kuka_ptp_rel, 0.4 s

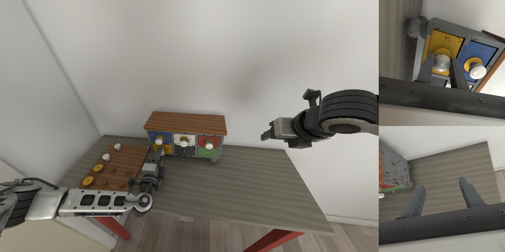R joints 121 56 -123 125 66 -62 -107, 472 -216 236, 56 2 -82, 5 -100 0, 62. L joints 36 47 -91 106 -58 -76 29, 475 199 78, 100 5 0, 0 5 100, 28. Torso joints 480. Base. Camera 125 14 526, 78 12 -62, 16 -99 0

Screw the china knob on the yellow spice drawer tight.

R: PTP_REL {A1 -0.05, A2 -0.03, A3 -0.02, A4 -0.04, A5 -0.04, A6 0.04, A7 0.02}
L: PTP_REL {A1 6.59, A2 -0.18, A3 -8.17, A4 0.25, A5 2.90, A6 -3.20, A7 -43.38}
L: GRIP(23.7)
